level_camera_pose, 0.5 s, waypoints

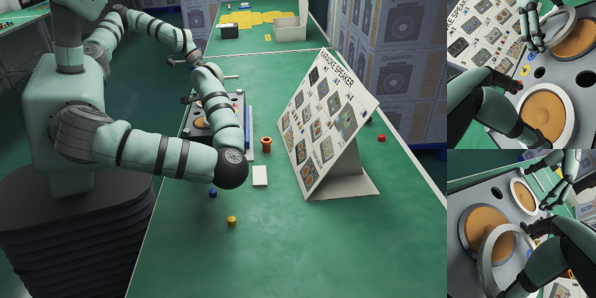R -63 506 965, 11 99 4, 5 -4 100, 81, tips 13 -20 98, 18 91 102, 4 92 105. L -98 488 1127, 2 100 -1, -84 2 54, 80, tips 13 8 104, 17 -84 106, 4 -87 106. Base. Camera 612, -5 54 84, 100 9 0
R484626491511599504505496600081t500500500i500500500m500500500 L475622532502600499416502554080t500500500i500500500m500500500 B500500500

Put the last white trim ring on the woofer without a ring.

R485626491511599504505496600081t499504501i500495501m500496500 L476622532501600499416502554081i500498499
